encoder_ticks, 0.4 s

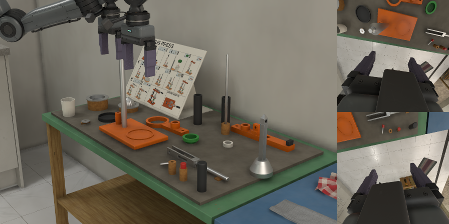R joints -34 119 4 125 -50 2 136, 338 -414 1136, 0 0 -100, 0 -100 0, 94. L joints 26 -12 -44 85 24 -115 22, 457 -75 1106, 0 0 -100, 0 -100 0, 94. Torso joints 642. Base. Camera -395 -1505 1467, 57 75 -33, 79 -61 -1
1657,3403,2097,3473,1482,2070,3597,94,2349,1908,1548,3019,2326,744,2297,94,642,0,0,2048

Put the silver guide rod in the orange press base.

1652,3404,2101,3474,1485,2070,3600,94,2348,1912,1548,3022,2326,741,2297,94,642,15,-47,2046
